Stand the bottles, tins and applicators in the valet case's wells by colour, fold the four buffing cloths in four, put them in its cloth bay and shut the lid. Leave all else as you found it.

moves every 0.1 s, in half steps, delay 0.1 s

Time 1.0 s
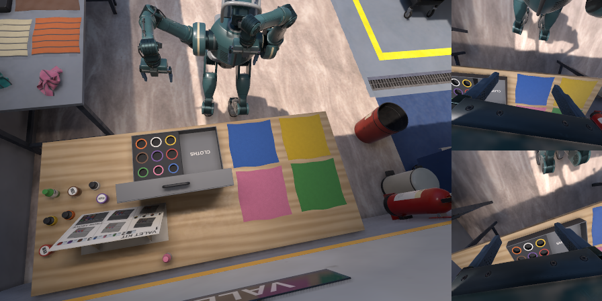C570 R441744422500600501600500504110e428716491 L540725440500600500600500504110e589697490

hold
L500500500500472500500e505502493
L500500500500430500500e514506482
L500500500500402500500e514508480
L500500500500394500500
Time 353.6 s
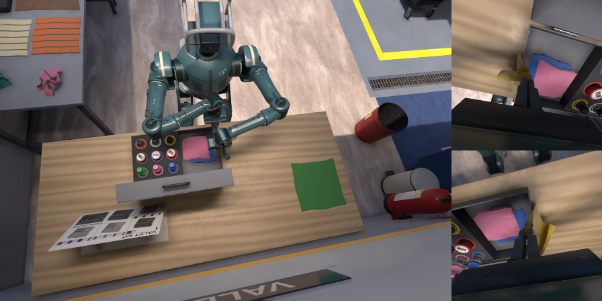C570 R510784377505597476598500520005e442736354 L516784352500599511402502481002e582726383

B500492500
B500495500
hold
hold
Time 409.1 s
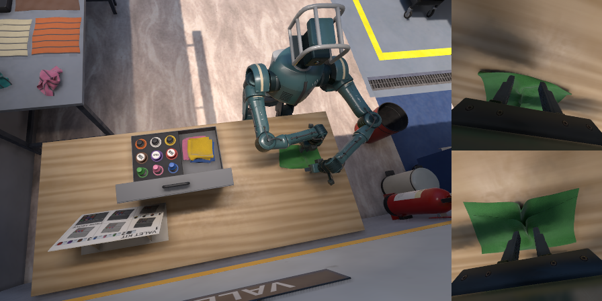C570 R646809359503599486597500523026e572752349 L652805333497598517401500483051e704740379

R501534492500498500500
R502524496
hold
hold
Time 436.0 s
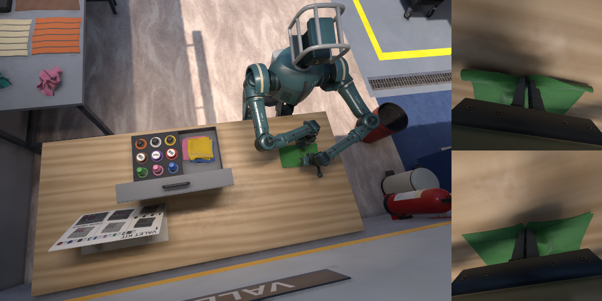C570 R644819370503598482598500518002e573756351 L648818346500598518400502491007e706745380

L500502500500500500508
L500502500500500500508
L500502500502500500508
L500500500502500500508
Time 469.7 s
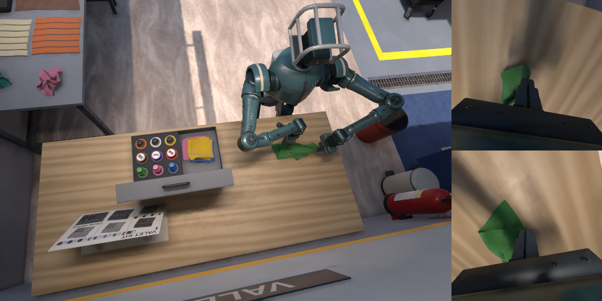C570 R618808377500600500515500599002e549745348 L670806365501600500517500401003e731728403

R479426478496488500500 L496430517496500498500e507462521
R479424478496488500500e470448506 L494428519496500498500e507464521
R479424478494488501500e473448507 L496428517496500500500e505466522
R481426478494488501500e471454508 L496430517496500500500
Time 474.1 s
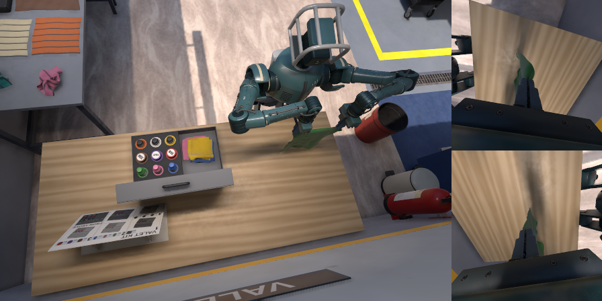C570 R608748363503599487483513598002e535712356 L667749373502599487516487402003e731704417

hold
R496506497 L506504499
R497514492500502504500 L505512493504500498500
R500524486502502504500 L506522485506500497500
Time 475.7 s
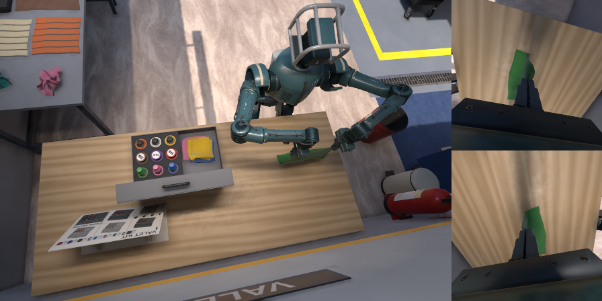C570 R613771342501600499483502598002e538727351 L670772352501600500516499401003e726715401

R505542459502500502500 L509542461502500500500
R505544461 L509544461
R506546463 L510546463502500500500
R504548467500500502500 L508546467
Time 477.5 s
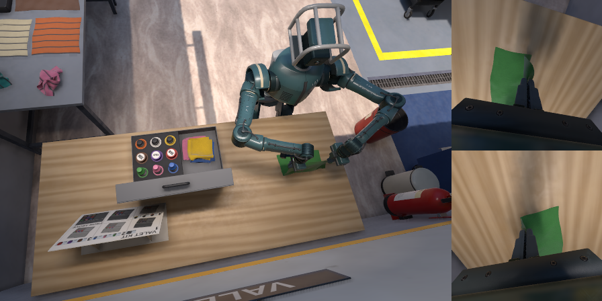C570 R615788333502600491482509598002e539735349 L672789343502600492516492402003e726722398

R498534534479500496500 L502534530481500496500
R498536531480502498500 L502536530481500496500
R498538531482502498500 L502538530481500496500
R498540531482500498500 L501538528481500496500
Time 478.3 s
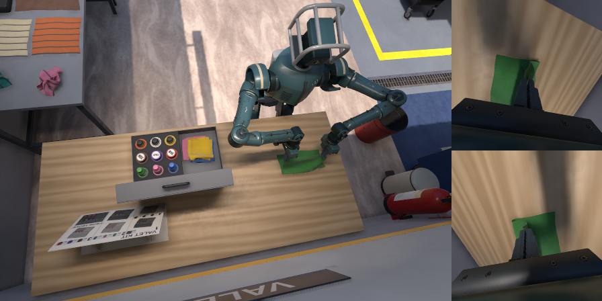C570 R614803345506593465484536592002e539740349 L671804354506593465515464408003e733728404

R497544523482502498500 L501544522483498496500
R497544523482500498500 L500546520483500496500e502530496
R498544520484500498500 L502544518483500496500
R498536516488500497500 L502536516488500497500
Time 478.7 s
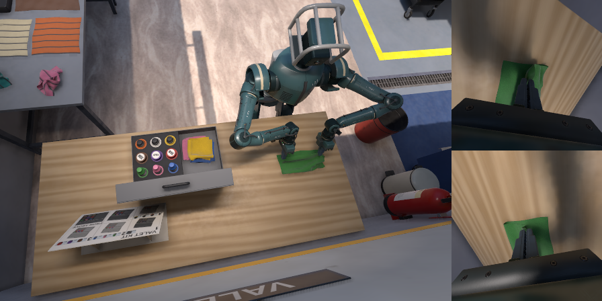C570 R614811350508588453485548586002e542747349 L671812358509588453514452413003e733735403

R497524512492500497500 L501524510492500497500
R499514506 L501514506
hold
L502504502500500500500
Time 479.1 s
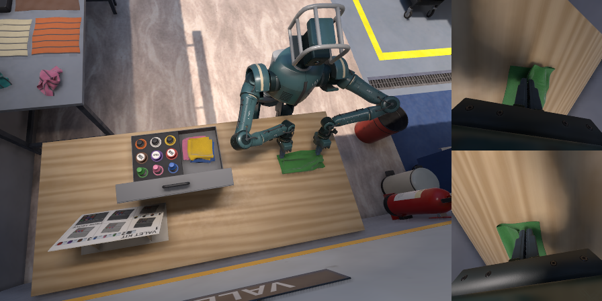C570 R614815352510585448485553584002e543749349 L671816360510585449514448416003e733738403

hold
hold
hold
R498502500500502502518 L502502502500500500518
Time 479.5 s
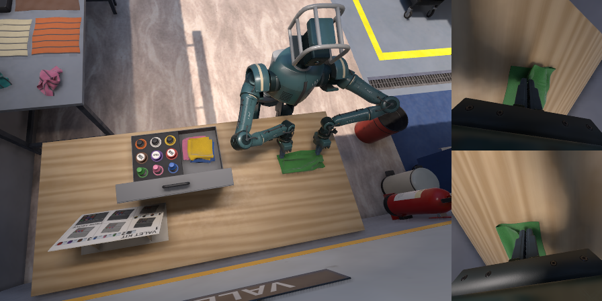C570 R614815352510585448485553584002e543749349 L671816360509585448514448416003e733738403

hold
R500502502500500500500
hold
hold
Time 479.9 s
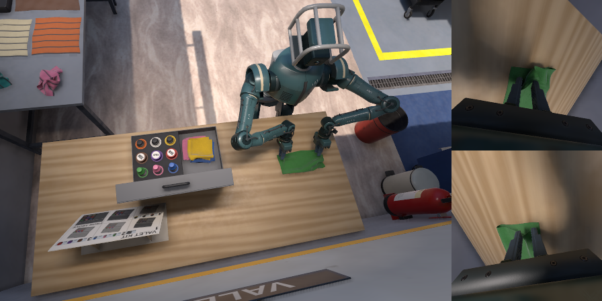C570 R614815352509585448485552584020e543749349 L671816360509585448514448416021e733738404

hold
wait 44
R499494506 L499494506
R496484521 L496484521
R495474529504500500500 L493474529504500500500
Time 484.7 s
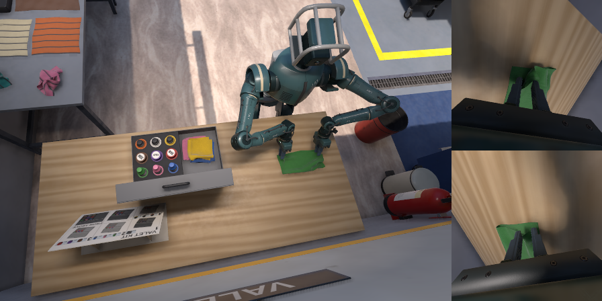C570 R613814354509585448485552584020e543749349 L671815362509585448514448416021e734738404

R495468529508500501500 L493468529510500501500
R497464523514500502500 L495464523514500502500
R496462519519500504500 L498462518519498504500
R497466512519500504500 L498466514519500504500
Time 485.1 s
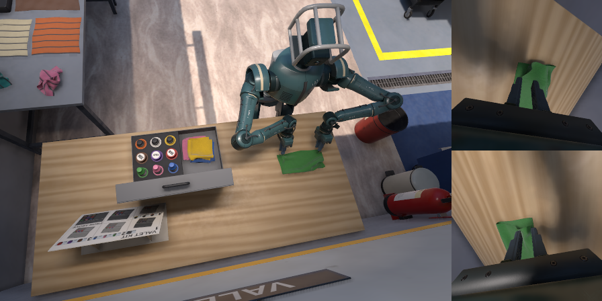C570 R612807359508590457485544588020e542745349 L670807367508590457515456411021e735732406

R499476510516500502500 L497474508514500502500e501470506
R501486506510500501500 L498486504510500501500
R500494502
hold
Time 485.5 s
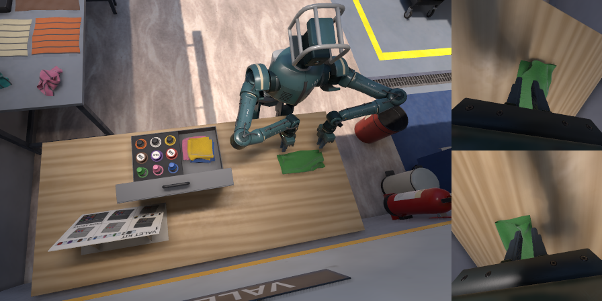C570 R612803360507593464484537592020e541743349 L670804369507593464515463408021e734728407

hold
R502500500500508500500 L499498492502506500500
R504500502502514498530e510496497 L498498484504514500530
R510500503503522494500 L497496474506524499500
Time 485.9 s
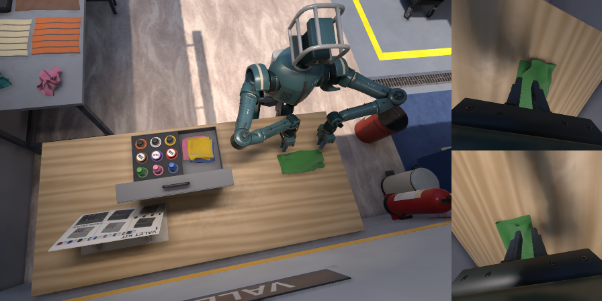C570 R613803360506593464489537592021e542743349 L670804367506594465511465407025e734727407

R512498503505528491500 L496496468508530499500
R514498502505532491500 L496494464510534499500
R514498502505534491500 L496496464510534499500
R514498502505532491500 L496496464510534499500
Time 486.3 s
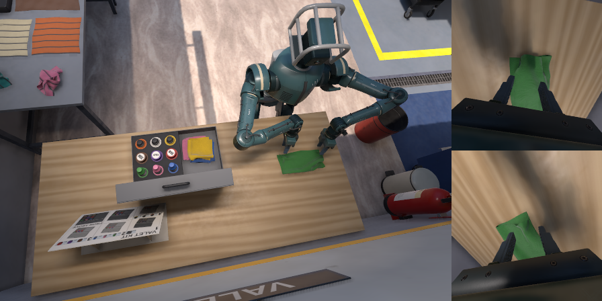C570 R616803361504594466512533593050e546745348 L669803360499596472489472405051e734726407

R514498502505532491500 L496496466508534499500
R514498502505532491500 L498494468508532497500
R515498504505534491500 L498496468508532497500
R517498504505534491500 L496496468510532499500
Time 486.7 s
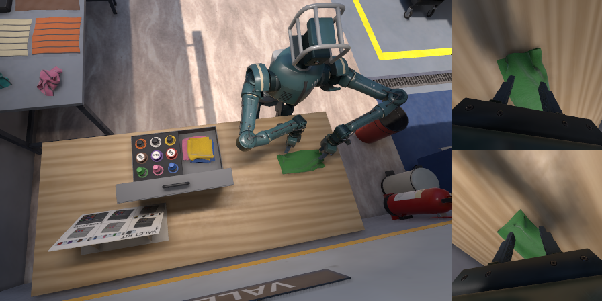C570 R619802361502595469536528589050e549747348 L668802353494598479466478409051e731725404

R519500504505534491500 L496496468510532499500
R518500502505532491500 L496496468508532497500e481494478
R518502502507532491500 L494498468508534497500
R519502504505532491500e518506500 L490500469510534497500
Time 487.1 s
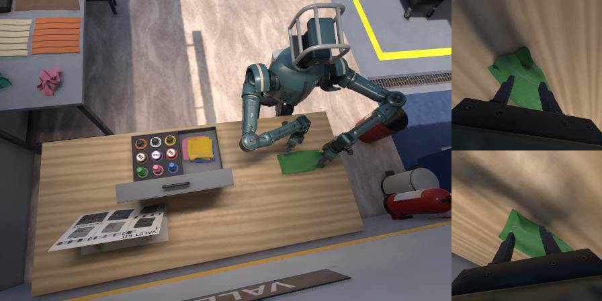C570 R622802362500596473558522578050e553750348 L667801346491599488445485418051e727725399

R521502504505532491500 L487502471510534499500
R523504503505528491500 L483502474510534499500
R522506501505528493500 L479506476510534497500
R525506503503528494500 L473508477510532497500
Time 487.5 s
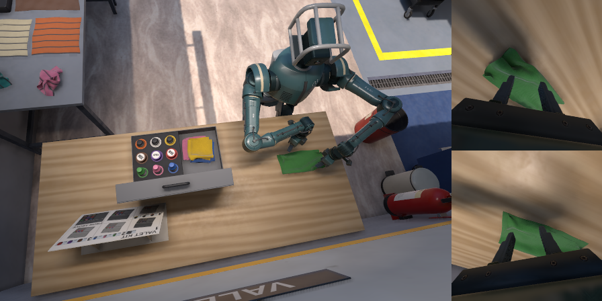C570 R627803363500597476575516564050e557752348 L663802341491600498426492433051e721727392

R527506503503528492500 L470510481510532499500
R529508503505530491500 L470508481508534499500
R531510502505532491500 L470508481508534499500
R532510502505532491500 L471508479510534497500e452508468
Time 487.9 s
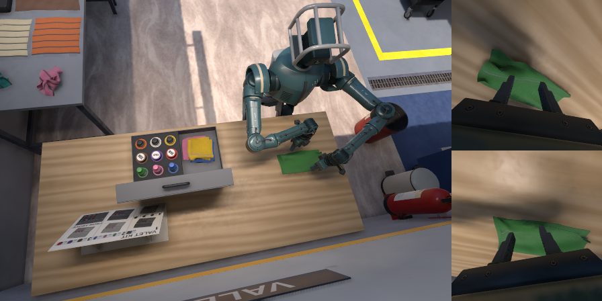C570 R633805363501598479588509546050e562756349 L657804337492599507412496453051e713730384

R532510502505532491500 L471510479510534497500e448512466
R533510504505532491500 L471510479510534497500e446514468
R531510504505530491500 L472508481510532499500e449512474
R525508503503522494500 L478508485508524499500e457514479
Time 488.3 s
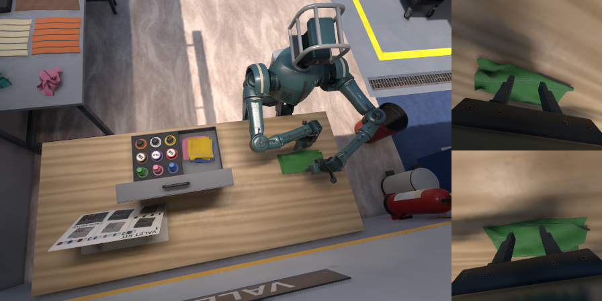C570 R640807364502598483597502524050e568760350 L651806332496599517403500476051e701733378

R516504500502516496500 L485504490504516500500e472508487
L493502495
L500500498500502500500
hold
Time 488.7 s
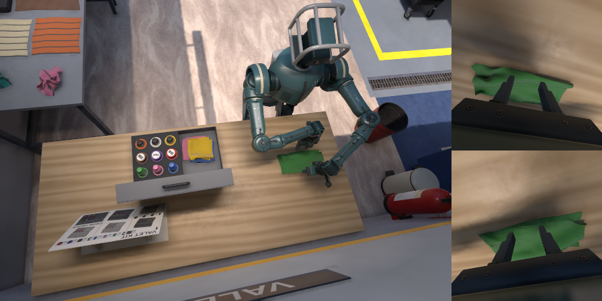C570 R642807364503599483598500517050e569760351 L649806331498598519401501483051e698734376

hold
R503508494492500497500 L497514512500502498500
R505518489483498496500 L497528525
R505524487479496496500 L498534531500502500500
R507524487479496496500 L497532527500502500500
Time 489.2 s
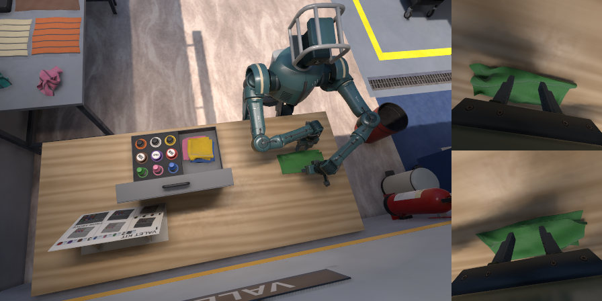C570 R643810363505597476598500518050e570761351 L649810334499598519401502484051e699735377

R503528494488498497500 L498534516
R500534498 L499536506
R500532498 L500532500
R500526500 L500526498
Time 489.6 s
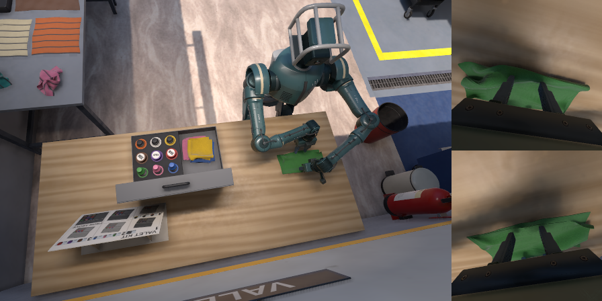C570 R643816361506595469598500519050e570764352 L648817337499598519401502485051e700739377

R500516500 L500518500
R500512500e502498500 L500510500
hold
L500506500
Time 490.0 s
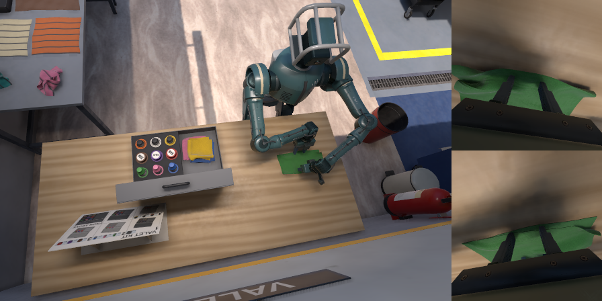C570 R643819361506595468598500519050e570764352 L648820337499598519401502485051e699741377

hold
hold
L502508502
R500510500500500500494 L502510502500500500493
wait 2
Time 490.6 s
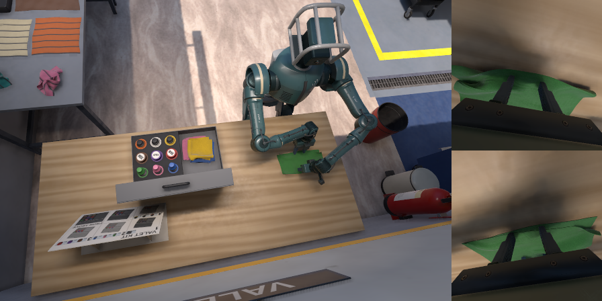C570 R643818361507594468598500519044e570764352 L648820337498598518401501485044e700741377

hold
R500510500502500502493 L502510500502500500494
hold
hold
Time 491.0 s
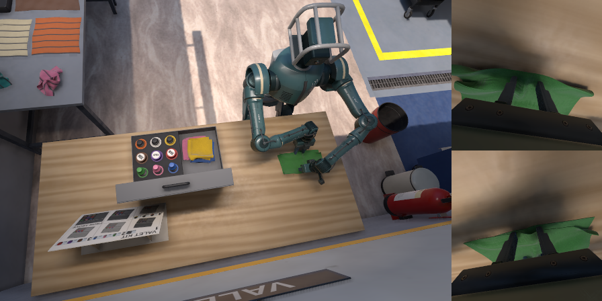C570 R643818361506594468598500519038e570764352 L648820337498598518401501485038e700741377

hold
R498510500502500500494 L502510502502500498493
hold
hold
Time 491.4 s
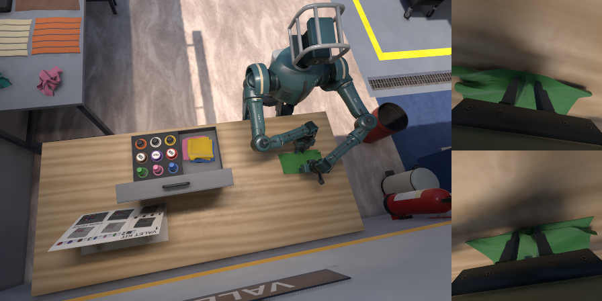C570 R643818361507594468598500519032e570764352 L648820337499598518401501485032e699741377

L502510502
R500510500502500502494 L502510502500500500494
hold
hold
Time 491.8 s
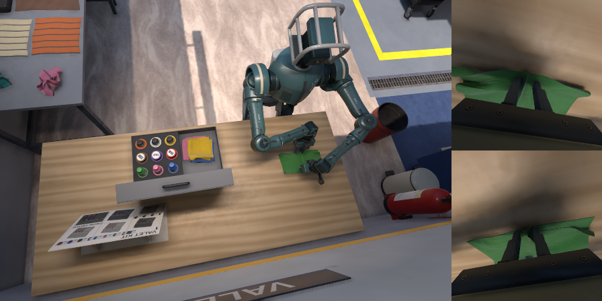C570 R643818361506595468598501519027e570764352 L648820337498598518401501485027e700741377

hold
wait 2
R500510500502500498493 L502510502502500500493
hold
hold
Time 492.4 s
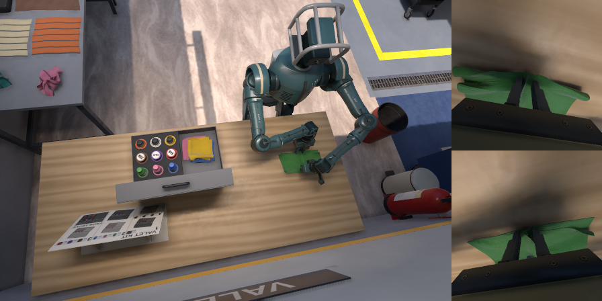C570 R643818361506594468598500519020e570764352 L648820337498598518401501485020e700741377

hold
R502510500502500502493 L502510502502500500494
hold
hold
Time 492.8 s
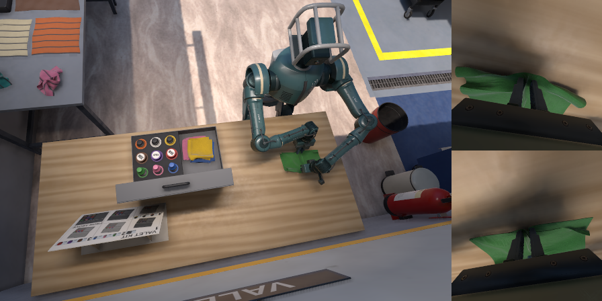C570 R643818361506595468598501519014e570764352 L648820337498598518401501485015e700741377

R500510500
R500510500502500498495 L500510502502500500494
hold
R500510500502498500497 L500510502502500500497
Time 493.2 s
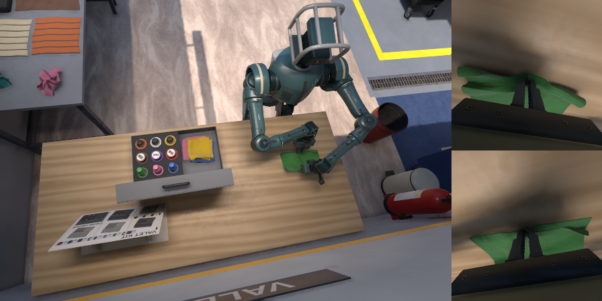C570 R643818361506594468598500519010e570764352 L648820337499598518401501485009e700741377

hold
R500512500502500500497 L500510502500500500497
hold
hold
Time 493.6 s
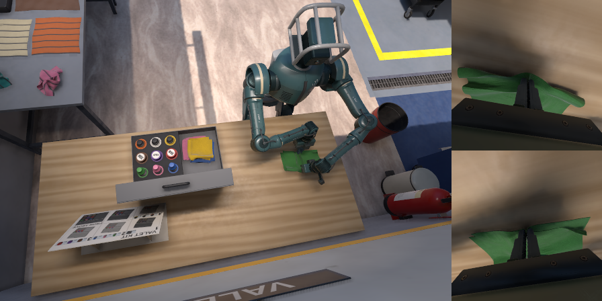C570 R643818361507594468598499519005e570764352 L648820337499598518401501485002e700741377

R500512500502500502500 L500510502502500500504
hold
hold
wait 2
R500506500 L500504502e498496498
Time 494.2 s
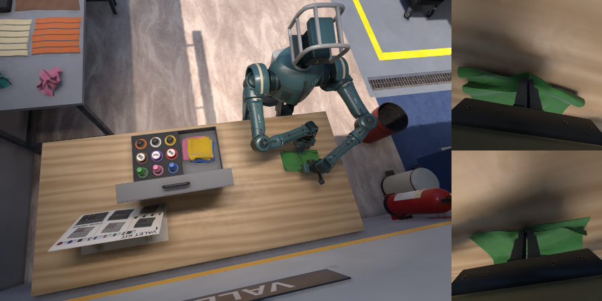C570 R643818361506594468598500519005e570764352 L648820337499598518401502485003e700741377

R500500500 L500498502e500492500
R498490500e500500500 L500488500e502488500
R498480500e500490496 L500478500
R500474500 L500472500
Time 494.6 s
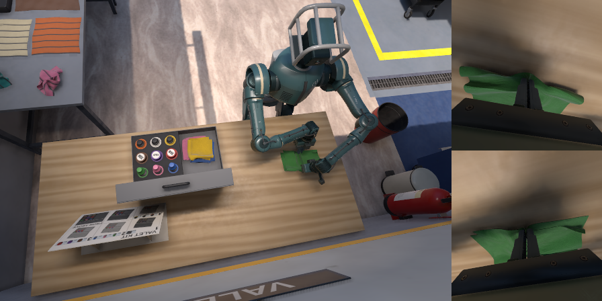C570 R643816361506595469598500519004e570763352 L648817337499598519401502485002e700738377

R500472500 L500472500
R500474502500500500504 L500472500
R500476500 L500474500
R500484500
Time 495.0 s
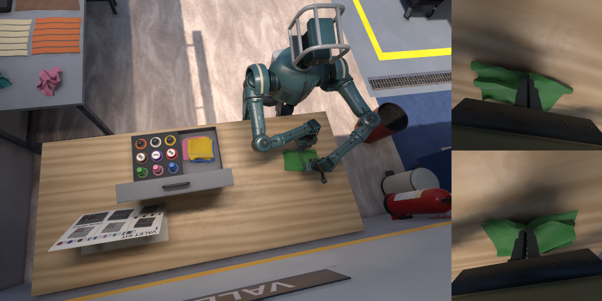C570 R643810361506595469598500519004e570760351 L648811337499598519401502485002e701736377

L500496500
L500500500
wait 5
R500488500 L500490500
R500476500 L500476500
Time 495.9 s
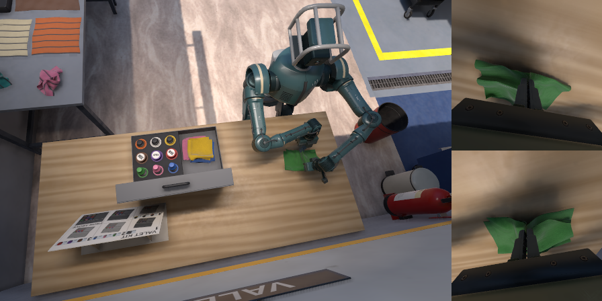C570 R643810361506595469598500519004e570760351 L648811337499598519401502485002e701735377

R496460502 L496460502
R493452507 L493452507e500468504
R485450510e495458491 L485450512498498500500
R478452515502498500500e489444489 L478450517496498500500
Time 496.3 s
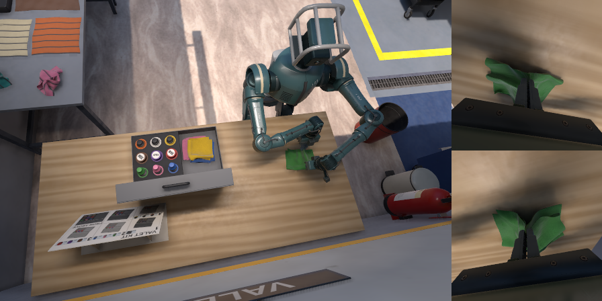C570 R642801362506595469598500519004e570754349 L647802338499598518401502485002e701729378

R474454517e487438491 L476452519496498498500
R472454519e485444494 L474454519496498498500
R470458520502500502500e485450496 L470458520496498498500
R468460522e481454496 L468460522496496500500e494488501
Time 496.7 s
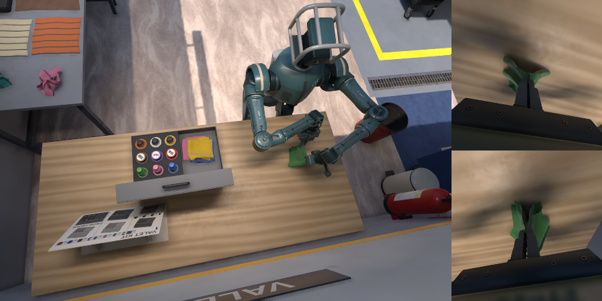C570 R636791366507595469598500520004e566742348 L642792342499599515401502483002e701723379

R467462524502498502500e480452498 L466462522496496500500e492478503
R467466524e478460499 L469464524494496501500
R474474519502500502500e484470500 L474474519496498498500
R481482512502500502500e488474501 L481484512498498498500
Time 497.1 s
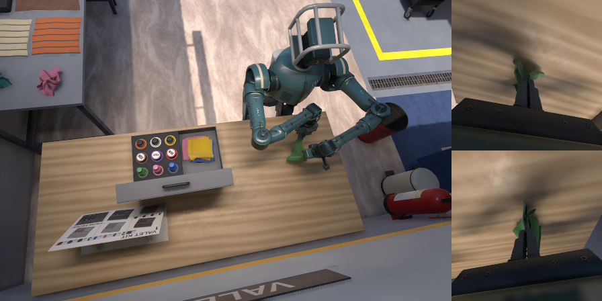C570 R629783371506595470598500521004e562734347 L636784347499599511402501480002e699718380

Re494486501 L491492505
hold
hold
hold
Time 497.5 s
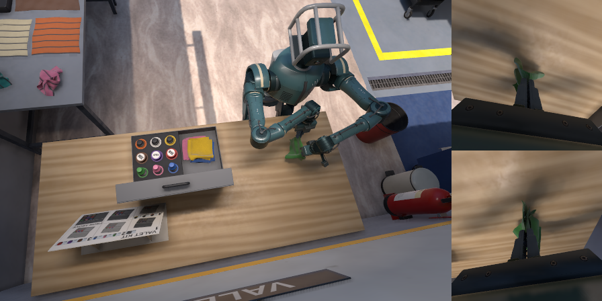C570 R628782372506596471598500521004e561732348 L634783348500599510402502480002e698717380

hold
hold
hold
hold
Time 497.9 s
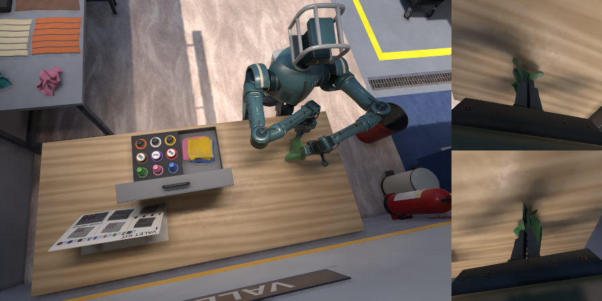C570 R628782372506596471598500521004e561732348 L634783348500599510402502480002e698717380

hold
hold
hold
hold
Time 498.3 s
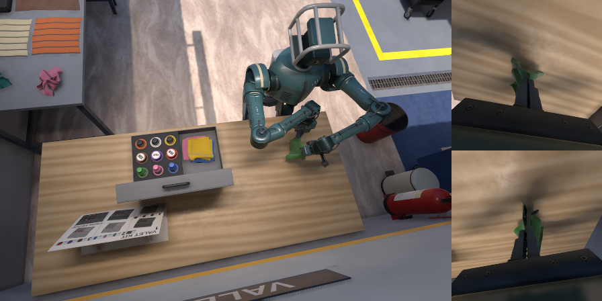C570 R628782372506596471598500521004e561732348 L634783348500599510402502480002e698717380

hold
hold
hold
hold
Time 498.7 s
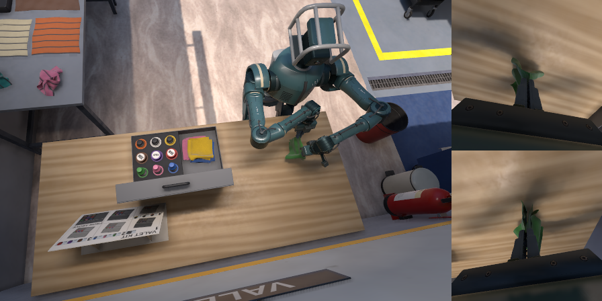C570 R628782372506596471598500521004e561732348 L634783348500599510402502480002e698717380

hold
hold
hold
hold
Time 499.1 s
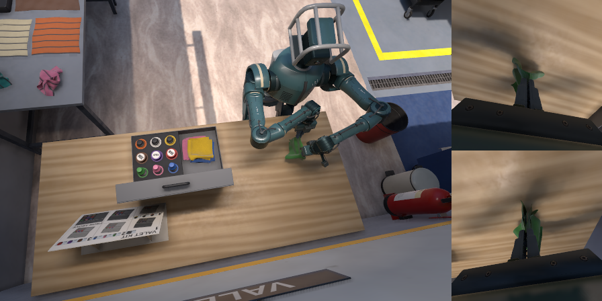C570 R628782372506596471598500521004e561732348 L634783348500599510402502480002e698717380

hold
hold
hold
B499498500
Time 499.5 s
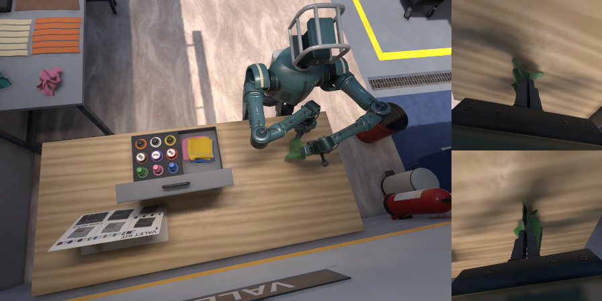C570 R628782372506596471598500521004e561732348 L634783348500599510402502480002e698717380

B499495500
B498491500
R498500500 B497489499
B496486499
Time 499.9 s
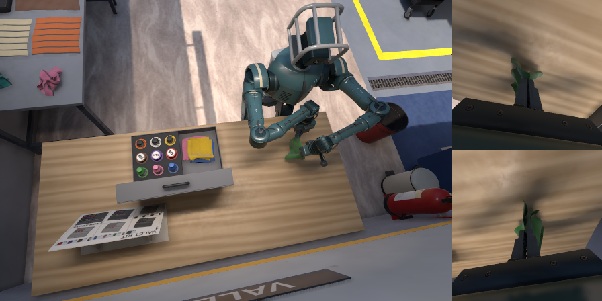C570 R625782372506596471598501521004e558732348 L631783348500599510402502480002e695717380

B495483499
B495480499
B494477499
B494475499
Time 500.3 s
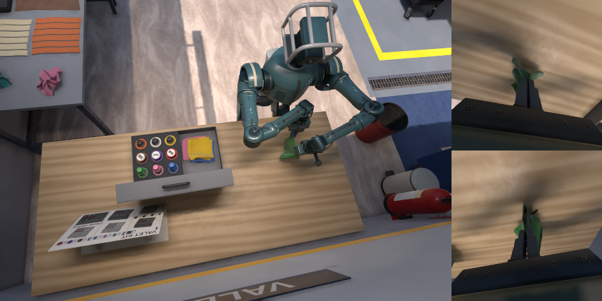C570 R617782372506596471598501521004e549732348 L623783348500599510402502480002e686717380

B493473498
B492471498
B491468498
B491467499
